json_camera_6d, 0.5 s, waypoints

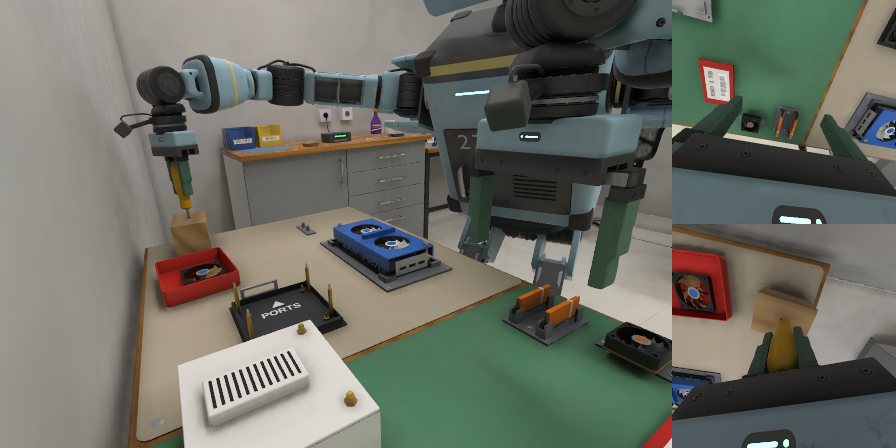R -335 -76 727, 7 95 31, -78 -14 60, 27. L 189 23 321, 6 95 32, -46 -26 85, 110. Base. Camera 274, -6 -95 -32
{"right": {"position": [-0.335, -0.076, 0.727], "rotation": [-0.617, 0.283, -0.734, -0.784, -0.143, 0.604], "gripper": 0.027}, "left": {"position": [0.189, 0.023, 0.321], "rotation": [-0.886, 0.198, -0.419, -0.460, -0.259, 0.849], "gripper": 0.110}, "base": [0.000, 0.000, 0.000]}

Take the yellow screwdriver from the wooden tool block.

{"right": {"position": [-0.337, -0.121, 0.712], "rotation": [-0.618, 0.276, -0.736, -0.784, -0.144, 0.604], "gripper": 0.000}, "left": {"position": [0.189, 0.024, 0.321], "rotation": [-0.886, 0.197, -0.419, -0.460, -0.261, 0.849], "gripper": 0.110}, "base": [-0.001, 0.000, 0.000]}
